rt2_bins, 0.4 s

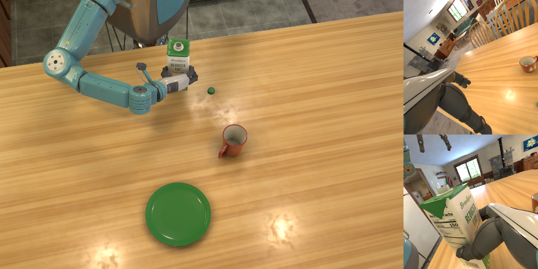R 356 -292 129, -45 76 -47, 86 51 -1, 61, tips 14 9 124, 20 85 125, 3 86 125. L 467 -77 396, 0 0 -100, -100 0 0, 96, tips 15 12 123, 21 -106 124, 4 -106 125. Camera 819 -988 1246, -21 42 -88, 84 53 5

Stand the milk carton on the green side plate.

0 147 105 132 109 123 111 131 128 128 128 128 128 128 128 128 128 128 128 128 128 128 128 0 128 128 128 128 128 128 128 128 128
